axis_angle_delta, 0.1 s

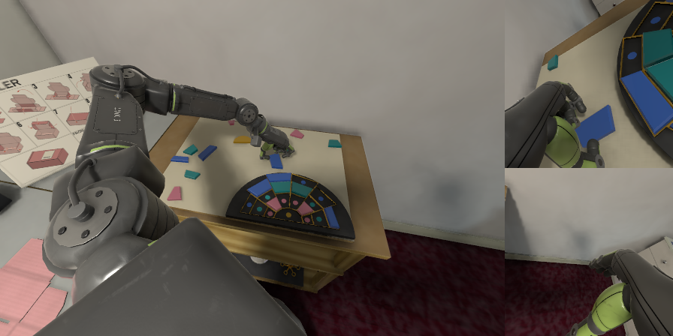R 520 -205 257, 0 0 -100, 100 0 0, 96, tips 15 -12 123, 21 106 124, 4 106 125, -13 107 122, -28 104 102. L 484 335 29, 0 0 -100, -79 61 0, 26, tips 16 -18 107, 16 -76 108, 6 -43 74, -10 -40 66, -21 -39 60. Base. Head 44 49. Camera 78 56 536, 47 46 -75, 70 -72 0

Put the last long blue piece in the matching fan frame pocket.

right position: 0.0 0.0 0.0; rotation: 0.61 -0.79 0.04 0.1
left position: 0.1 0.0 -1.0; gripper: 2.6; thumb: 0.0 0.0 0.0; index: 0.0 0.0 0.0; middle: 0.0 0.0 0.0; little: 0.0 -0.1 -0.1
base: 0.0 0.0 0.0
